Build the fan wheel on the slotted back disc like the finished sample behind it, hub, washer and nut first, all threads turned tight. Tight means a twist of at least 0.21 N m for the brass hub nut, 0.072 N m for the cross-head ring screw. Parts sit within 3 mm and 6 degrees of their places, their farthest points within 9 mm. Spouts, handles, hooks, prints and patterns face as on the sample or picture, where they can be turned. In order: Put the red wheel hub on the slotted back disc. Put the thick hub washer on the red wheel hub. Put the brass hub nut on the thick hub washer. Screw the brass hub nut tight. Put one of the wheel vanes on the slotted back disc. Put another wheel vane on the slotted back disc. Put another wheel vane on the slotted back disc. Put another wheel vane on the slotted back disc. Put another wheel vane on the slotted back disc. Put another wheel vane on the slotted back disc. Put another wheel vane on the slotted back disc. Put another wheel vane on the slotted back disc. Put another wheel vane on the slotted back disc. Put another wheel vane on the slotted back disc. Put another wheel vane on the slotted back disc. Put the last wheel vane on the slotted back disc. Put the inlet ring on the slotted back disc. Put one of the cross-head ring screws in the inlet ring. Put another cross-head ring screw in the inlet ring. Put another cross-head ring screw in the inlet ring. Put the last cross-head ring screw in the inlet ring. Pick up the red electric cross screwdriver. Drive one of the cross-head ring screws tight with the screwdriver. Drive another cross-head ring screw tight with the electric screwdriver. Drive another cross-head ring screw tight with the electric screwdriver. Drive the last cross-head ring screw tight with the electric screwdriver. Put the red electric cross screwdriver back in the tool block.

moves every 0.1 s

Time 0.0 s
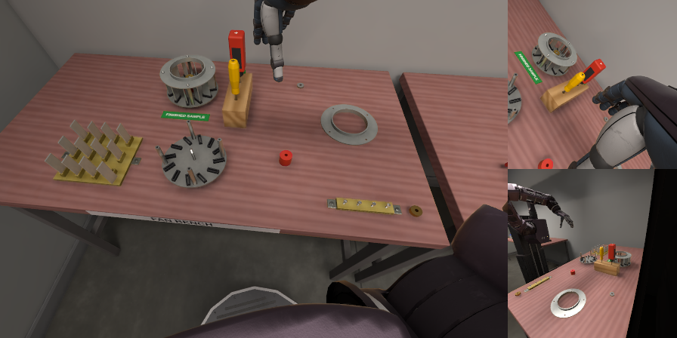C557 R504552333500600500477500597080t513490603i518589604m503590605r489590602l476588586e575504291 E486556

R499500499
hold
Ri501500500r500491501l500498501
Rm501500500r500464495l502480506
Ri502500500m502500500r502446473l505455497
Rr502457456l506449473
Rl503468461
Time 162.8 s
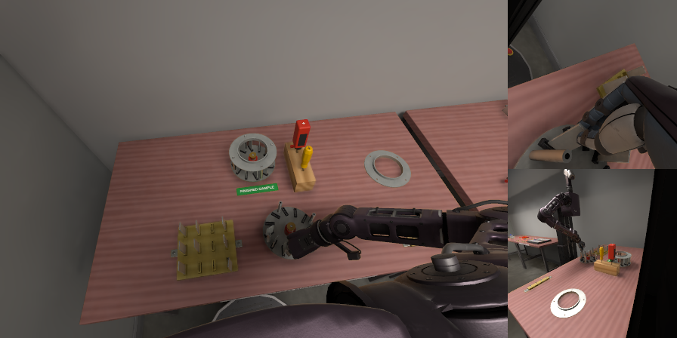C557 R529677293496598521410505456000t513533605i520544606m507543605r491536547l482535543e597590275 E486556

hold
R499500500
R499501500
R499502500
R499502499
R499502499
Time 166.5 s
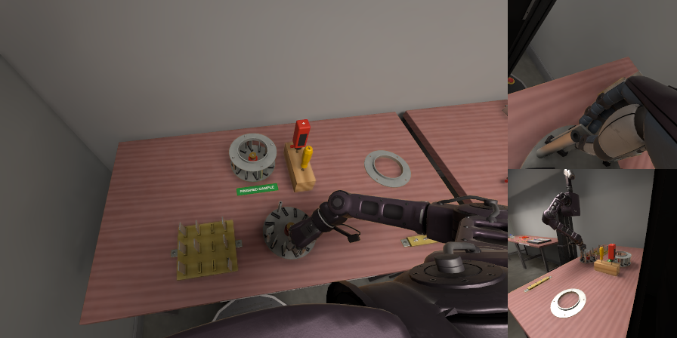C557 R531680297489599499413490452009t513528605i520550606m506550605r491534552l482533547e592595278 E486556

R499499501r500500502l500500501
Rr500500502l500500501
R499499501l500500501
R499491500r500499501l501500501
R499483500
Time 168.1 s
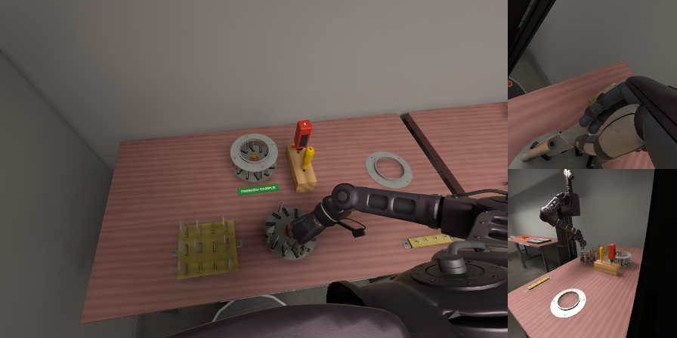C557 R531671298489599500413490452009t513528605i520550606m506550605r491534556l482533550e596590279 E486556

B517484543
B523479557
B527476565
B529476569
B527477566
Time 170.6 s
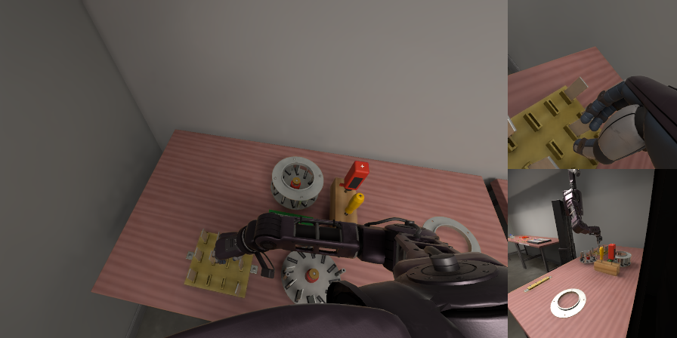C557 R479670286496600500400496497017t513524605i520554606m506554605r491534556l482533550e570615277 E486556

R441498488500516497500
R442500487500515497500
R448507488500513498500
R457516490500510499500
R474520494500506499500
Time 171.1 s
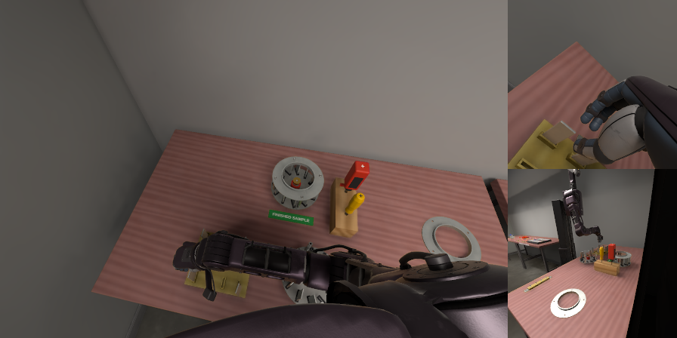C557 R455673281500600499402500519017t513524605i520554606m506554605r491534556l482533550e545627268 E486556

R488520497
R497513500
R500505500
hold
hold
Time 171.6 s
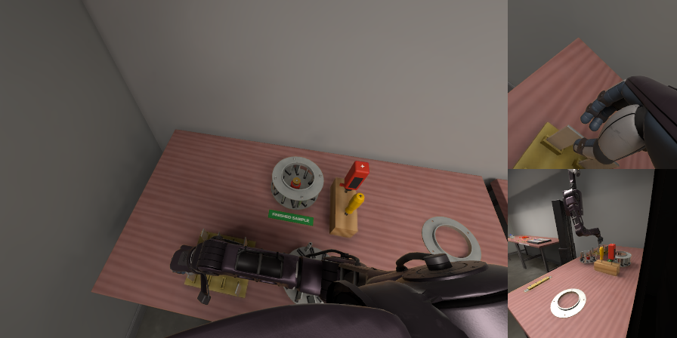C557 R453678280500600499402500520017t513524605i520554606m506554605r491534556l482533550e541627265 E486556

hold
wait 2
Re501498505
Re503495516
Re503491526
Re502489531
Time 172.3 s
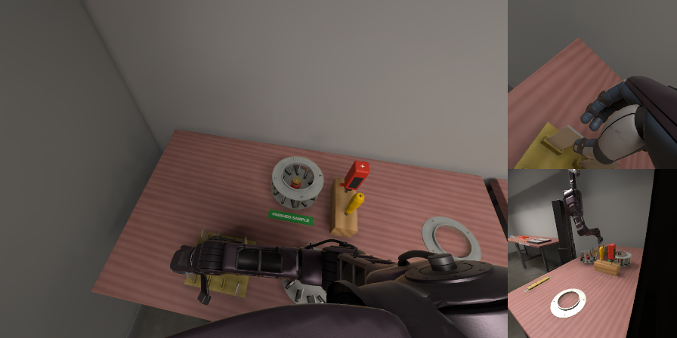C557 R453678280500600500402500520017t513524605i520554606m506554605r491534556l482533550e542626271 E486556

Re501488529
hold
hold
hold
hold
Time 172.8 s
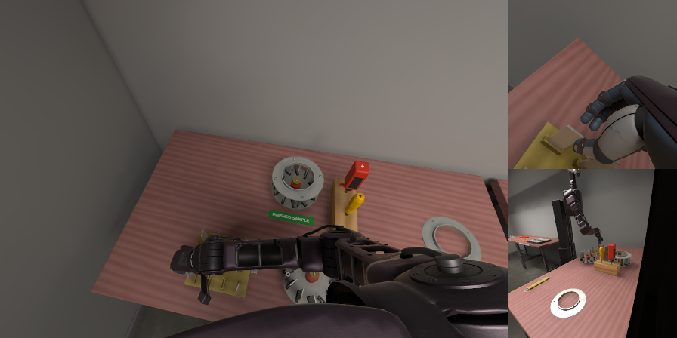C557 R454678280500600499402500520017t513524605i520554606m506554605r491534556l482533550e542623278 E486556

Re500499503
hold
hold
R499501500
R498505499501500500500
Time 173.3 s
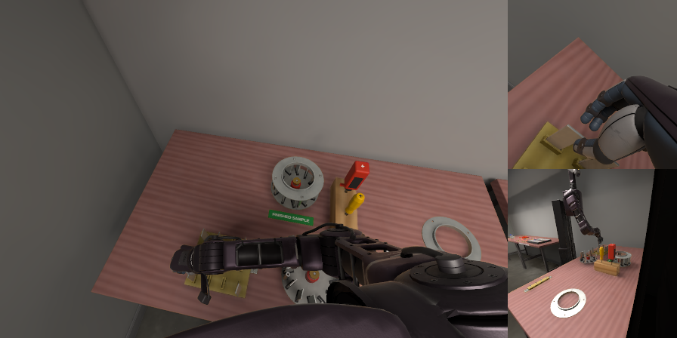C557 R453678281500600499402500520017t513524605i520554606m506554605r491534556l482533550e542623278 E486556

R497509498t500503500i500498500m500499500
R498513498t500508498i500497499m500497499r500500499
R498512499t500503500i500497500m500497500
R499509500t500506498i500497499m500497499
Rt500499500i500501500m499500500
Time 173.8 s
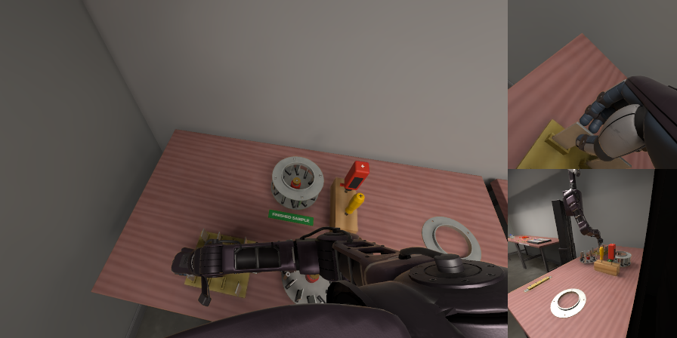C557 R453683280500600500402500520007t513531604i520550605m506551605r491534555l482533550e541623277 E486556

Ri500499500m500499500
Rt500502501i500497501m500496501r500500501
hold
Rt500504500i500495500m500495500
Rt500505500i500493500m500494500
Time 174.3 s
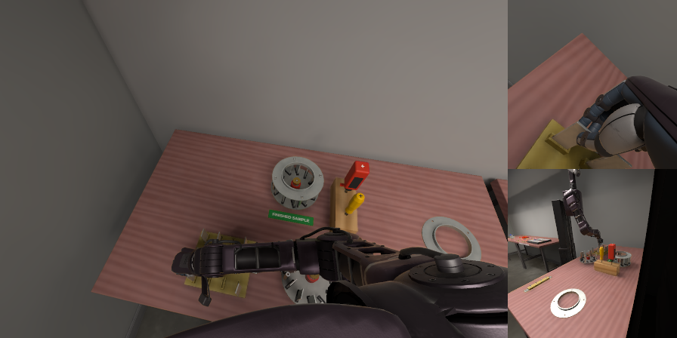C557 R453683280500600500402500520001t513532605i520547606m505546606r492534556l482533550e541623277 E486556

R500498500t500503499i500498499m500498499
R499492500t501508497i499496498m500497498r500500498l500500499
R499482500t501514494i498495497m499495496l501500498
R499466500t501514494i498494497m499494496r500500497
R499452499m499493497l501500498
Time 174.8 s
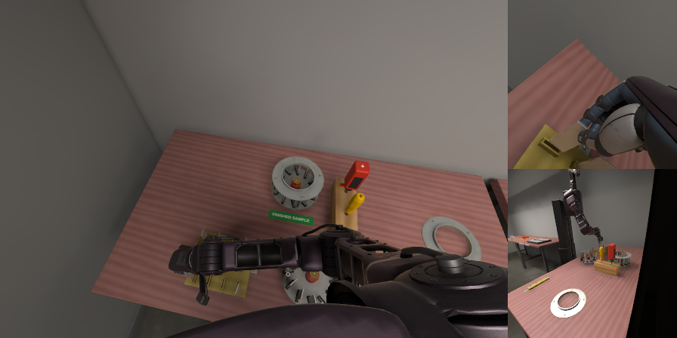C557 R453674280500600500402500520000t513535604i520546605m505545605r492534553l482533548e542623278 E486556

R499443500i499493497r500500498l500500498e502491517
R501441499r500500498l500500498e500490519
R507442499500499500500r500500498l500500498
R517447497499497501500
R534462495498492502500r500500498l500501498
